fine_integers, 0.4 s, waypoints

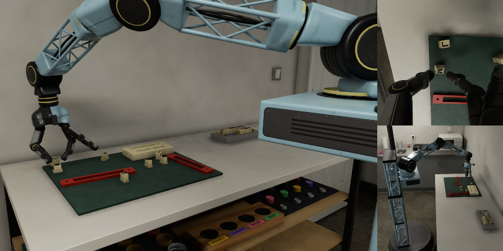R 877 316 68, -1 -6 -100, -23 -97 6, 27, tips 0 -26 175, 30 123 159, 0 24 178, -30 124 157. Base. Camera -106 765 395, 64 -74 -21, -75 -66 2
87674,31640,6752,30642,-3635,-1,2680,0,-2607,17546,3034,12272,15882,0,2403,17807,-3034,12450,15723,0,0,0

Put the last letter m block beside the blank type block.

87700,31648,6787,30641,-3632,0,3662,0,-3057,17546,3034,12537,15624,0,2853,17807,-3034,12447,15734,2,0,-3
